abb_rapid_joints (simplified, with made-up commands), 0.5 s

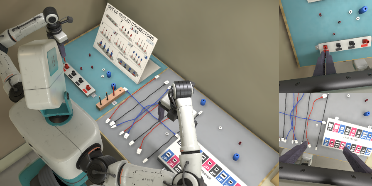R joints 128 63 -94 107 -63 113 -131, 370 -315 235, 0 0 -100, 0 -100 0, 128. L joints 107 81 -88 107 99 -108 21, 377 432 128, 0 0 -100, -10 -99 0, 4. Torso joints 249. Base. Camera -153 -602 1278, 43 39 -81, 67 -74 0
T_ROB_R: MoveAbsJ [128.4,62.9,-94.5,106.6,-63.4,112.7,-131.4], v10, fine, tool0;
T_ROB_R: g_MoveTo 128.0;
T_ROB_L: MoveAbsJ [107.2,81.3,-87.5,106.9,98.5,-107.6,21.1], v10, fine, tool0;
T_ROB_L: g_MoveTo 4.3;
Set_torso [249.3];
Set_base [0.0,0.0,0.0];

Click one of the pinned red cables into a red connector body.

T_ROB_L: MoveAbsJ [104.9,82.3,-88.5,108.2,97.2,-104.6,21.1], v40, fine, tool0;
T_ROB_L: g_MoveTo 0.0;
